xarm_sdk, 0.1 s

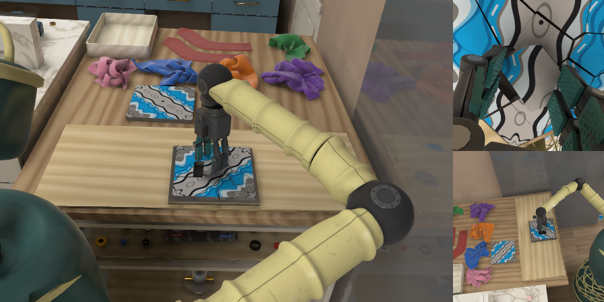R 650 84 891, 0 -1 -100, -16 -99 1, 56. Base. Camera -63 -492 1615, 64 47 -60, 63 -77 6
arm.set_servo_cartesian([649.9, 84.2, 891.3, 179.5, 0.2, -9.0])
arm.set_gripper_position(428)
base.move(0.0, 0.0, 0.0)

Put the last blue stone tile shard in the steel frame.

arm.set_servo_cartesian([639.8, 106.6, 885.1, 180.0, 0.1, -6.0])
arm.set_gripper_position(364)
